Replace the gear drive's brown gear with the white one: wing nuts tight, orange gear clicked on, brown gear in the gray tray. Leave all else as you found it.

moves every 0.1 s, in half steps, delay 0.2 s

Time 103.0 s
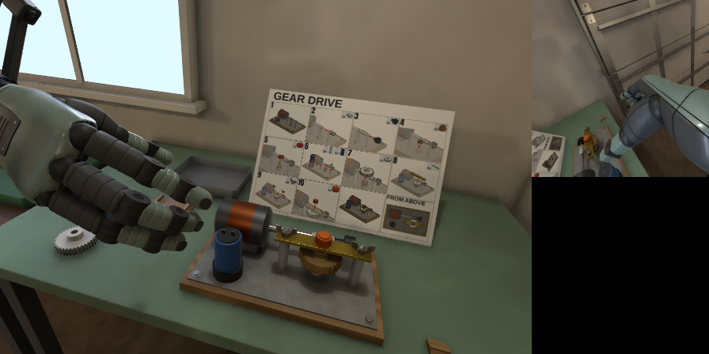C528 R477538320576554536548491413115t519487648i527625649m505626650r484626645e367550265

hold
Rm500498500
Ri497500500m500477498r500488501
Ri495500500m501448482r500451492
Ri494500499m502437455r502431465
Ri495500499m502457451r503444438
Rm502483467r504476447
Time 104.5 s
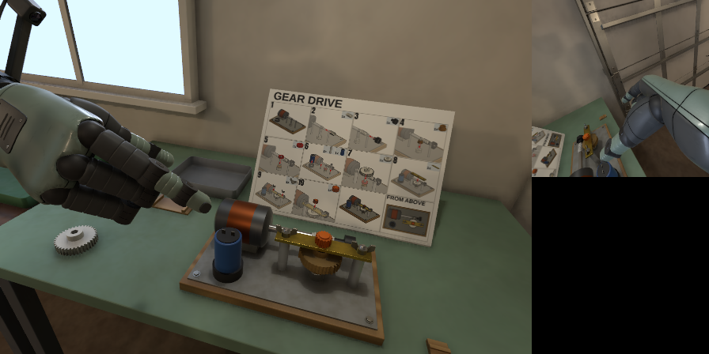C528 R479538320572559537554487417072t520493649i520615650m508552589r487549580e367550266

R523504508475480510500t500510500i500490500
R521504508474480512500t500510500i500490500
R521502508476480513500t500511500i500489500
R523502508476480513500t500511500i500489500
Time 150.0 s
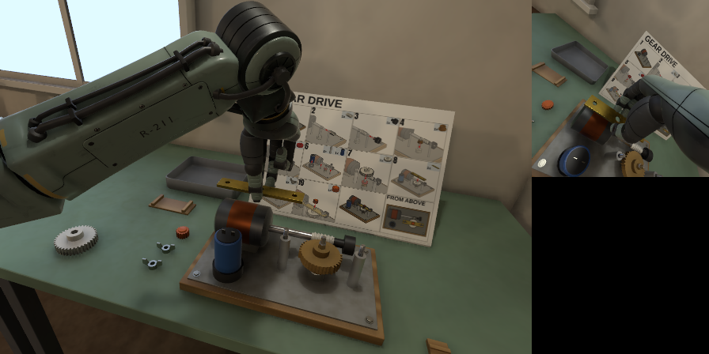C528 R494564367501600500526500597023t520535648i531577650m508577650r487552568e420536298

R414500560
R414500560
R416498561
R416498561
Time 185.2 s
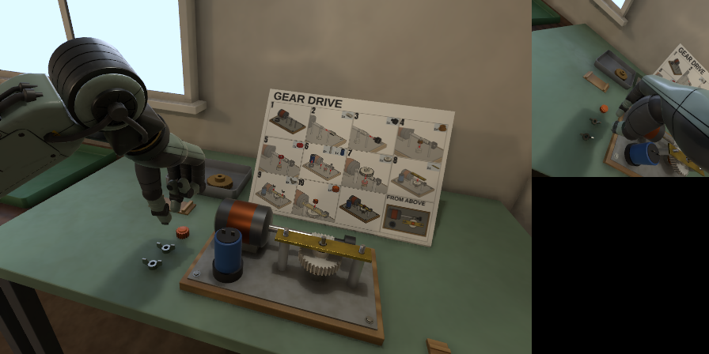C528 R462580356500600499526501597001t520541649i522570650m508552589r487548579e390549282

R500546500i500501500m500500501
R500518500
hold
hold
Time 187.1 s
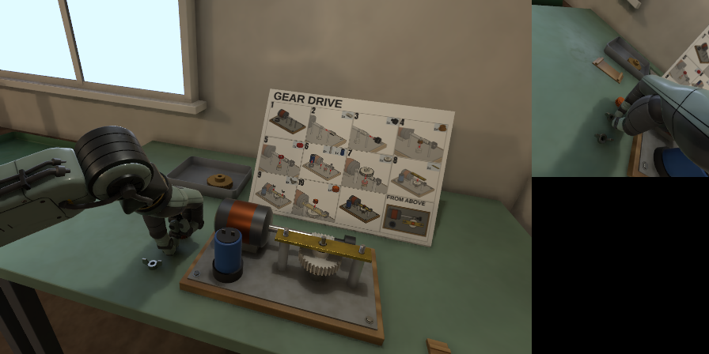C528 R461597359500600500526500597000t519546649i522566651m508552590r487548579e387549281

R500480500t501505498i501499498r500500496
R500456500t501506499i501496499m500500496
R500430500t500505499m500500497r500501497
R500412500t500504499m500501497
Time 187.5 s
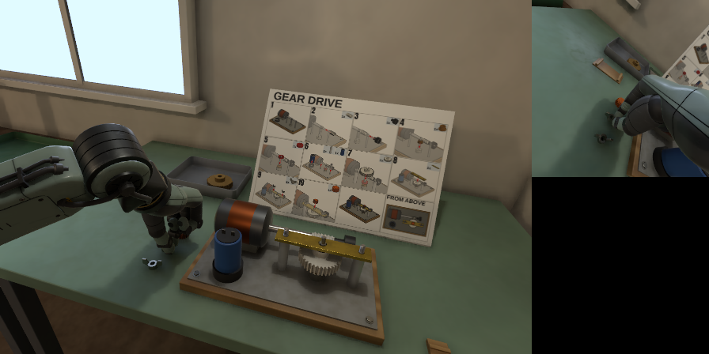C528 R461594359500600500526500597000t520548648i522566650m508552586r487548576e387549282

R504404500
R513406499t500505499i500494498m500501498r500500499
R539424493r500501498
R567444486t501506498i501493497m500500498
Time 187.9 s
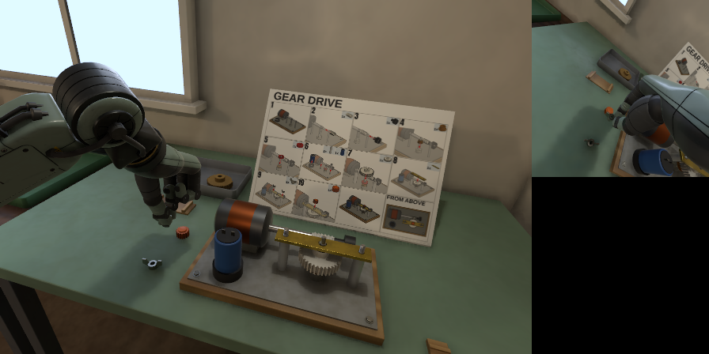C528 R461575359501600500526500597000t520547649i522566651m508553583r487549574e392548285

R585470482i501494498m500500498r500501498
R593490479t501505498i501495498m500500499r500500499
R595498480i501494498
R595500480t500506499i501493498
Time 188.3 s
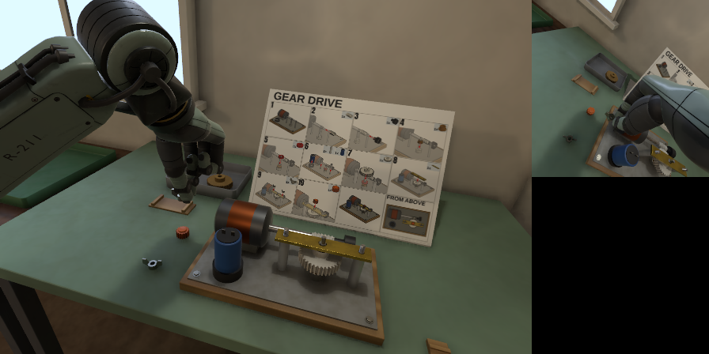C528 R476565356500600500526500597000t520548649i522566650m508553580r487550571e407544289

R595500480t500507498m500500499r500500499
R595498480m500500498
R595498480i501492497r500501499
R590502480t501506498
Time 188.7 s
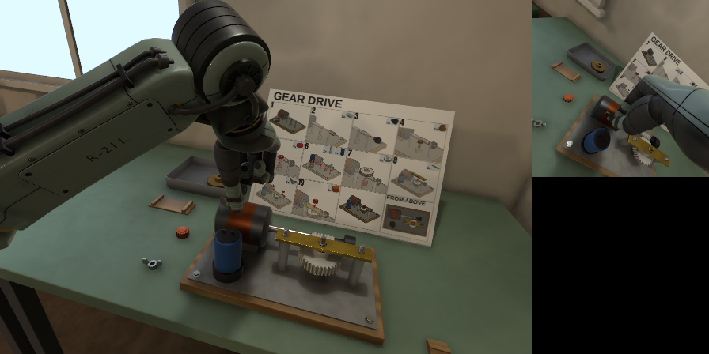C528 R498565351499600500525501597000t519548649i522566651m508553580r487550571e423536291

R568514484
R542526490
R516520497
R502506501
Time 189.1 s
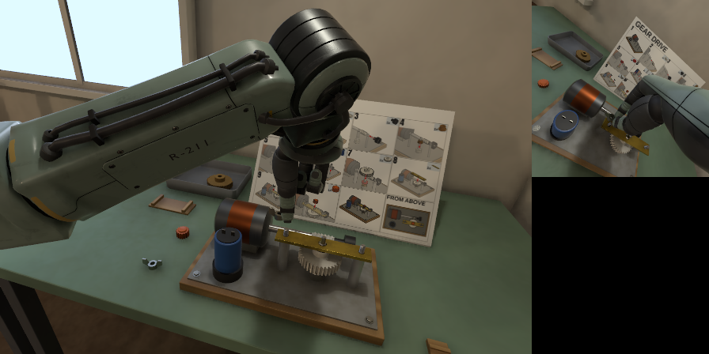C528 R515567347499600500525501597000t519548649i522565650m508553579r487551570e434529291

Rt501506498i501494498
Rt501504499i501496499m500500501r500499501
R500502500m500500502r500499502
R500506500
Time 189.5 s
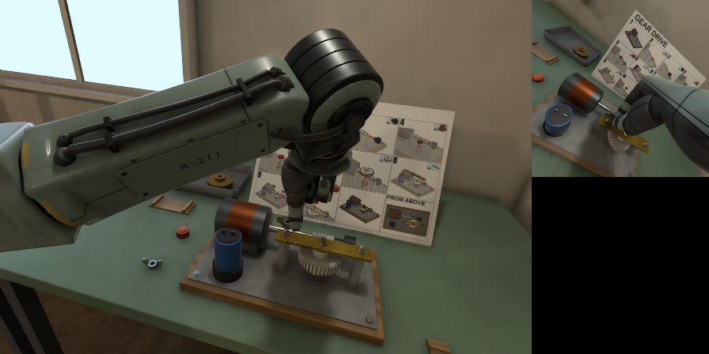C528 R517569347500600500526500597000t519548649i522566650m508553579r487551570e434529291

R500512500m500500502
R500516500503500499500
R500516500
R498510499
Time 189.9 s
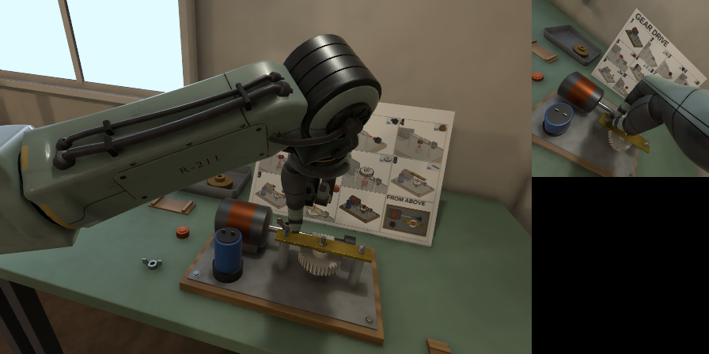C528 R517571347500600500526500597000t520548649i522566651m508553581r487550572e433529291

R500502500
hold
hold
Rt500502499i500498499
Rt500501500i500501500
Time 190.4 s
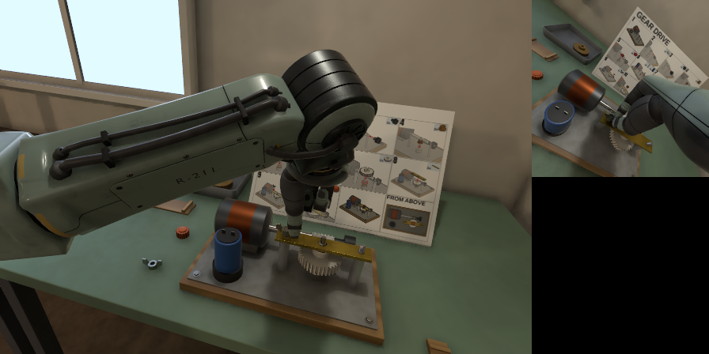C528 R517572347500600501526499597000t519546649i522567650m508553581r487550572e433530291

Rt500499500
Ri500501500
Rt500499500i500501500
Rt500499500i500501500
Rt500495500i499505500
Rt501491500i499508500m500499504r500499504
Rt500490500i498510500m500500503r500499506
Rt500493500m500500503r500499506
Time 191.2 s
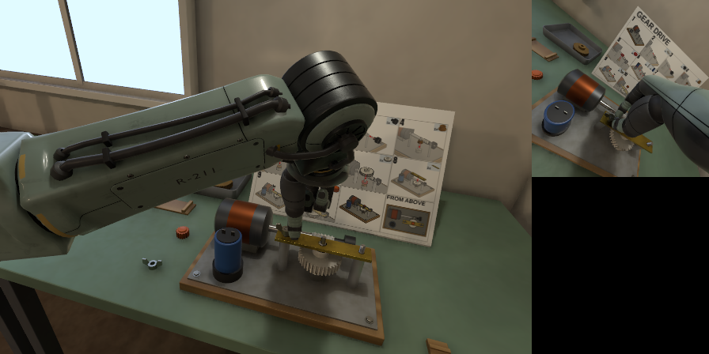C528 R517572347500600501526499597002t519541649i522571650m508553583r487550573e433530291

Ri499504500m500500503
hold
Rm499500503r500500501
hold
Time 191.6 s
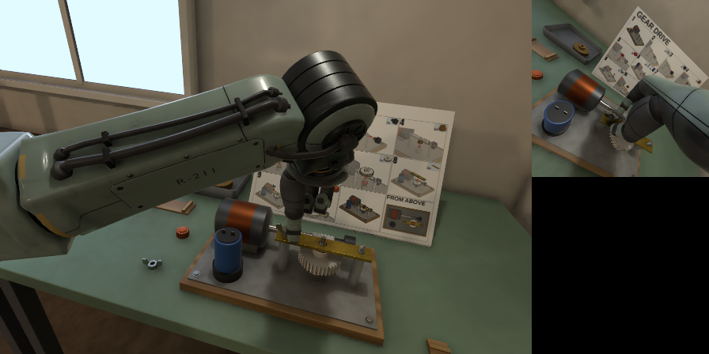C528 R517572347500600501526499597012t519534649i520579650m508552588r487549579e433530291

Rm500500502
hold
R496498494
R491496484
R494496475
R505498468
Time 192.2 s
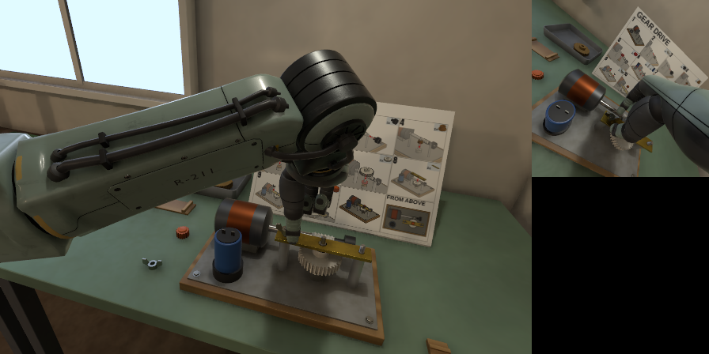C528 R516572345501600501526499597012t519534649i520579650m508552590r487549579e432531290

R501502464
R478502456
R457502471i500496499
R444500507i501495499
